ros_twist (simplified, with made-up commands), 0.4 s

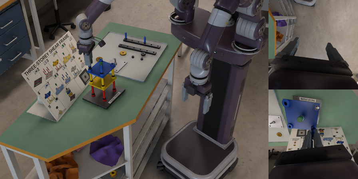R 528 -389 1019, 0 0 -100, 87 50 0, 11. L 462 213 1075, 0 0 -100, 0 100 0, 94. Base. Camera 1354 778 2031, -53 -55 -65, -70 71 -2

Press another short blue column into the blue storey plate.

right_twist: {linear: {x: 0.000, y: 0.001, z: -0.015}, angular: {x: 0.00, y: 0.00, z: 0.00}}
right_gripper: {position: 0.000}
left_twist: {linear: {x: 0.000, y: 0.000, z: 0.000}, angular: {x: 0.00, y: 0.00, z: 0.00}}
left_gripper: {position: 0.094}
cmd_vel: {linear: {x: 0.000, y: 0.000}, angular: {z: 0.000}}
